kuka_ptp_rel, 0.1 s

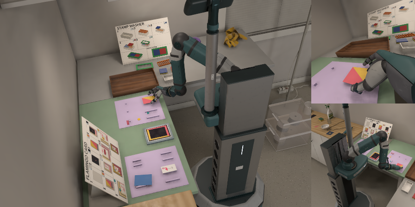R joints -49 56 127 -67 67, 375 424 24, -2 82 -57, 100 3 1, 48, tips 15 4 124, 15 90 125, 6 44 74. Torso joints 670. Base. Camera -1174 612 1360, 74 -10 -67, -21 -97 -9

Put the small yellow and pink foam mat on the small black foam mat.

PTP_REL {A1 -0.06, A2 0.29, A3 -0.21, A4 -0.08, A5 0.03}
GRIP(47.7)
